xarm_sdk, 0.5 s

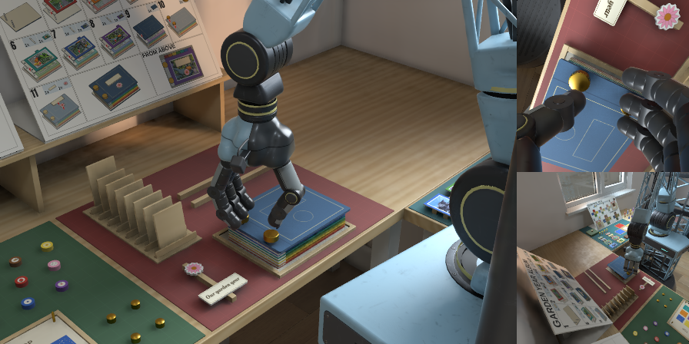R 451 110 88, 0 0 -100, 86 50 0, 36, tips 0 -31 176, 30 28 178, 0 29 178, -30 29 178. Camera -335 735 747, 68 -54 -50, -62 -78 0
arm.set_servo_cartesian([451.3, 109.8, 88.0, -179.9, 0.0, 120.3])
arm.set_gripper_position(201)
arm.move_thumb(0.0, -30.7, 176.0)
arm.move_index(30.3, 28.0, 177.8)
arm.move_middle(0.0, 28.5, 178.3)
arm.move_ring(-30.3, 28.7, 177.7)

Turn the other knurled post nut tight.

arm.set_servo_cartesian([478.4, 112.2, 88.0, -180.1, -0.3, 172.1])
arm.move_thumb(0.0, -30.2, 176.3)
arm.move_index(30.3, 28.4, 177.9)
arm.move_middle(0.0, 28.4, 178.4)
arm.move_ring(-30.3, 28.8, 177.7)
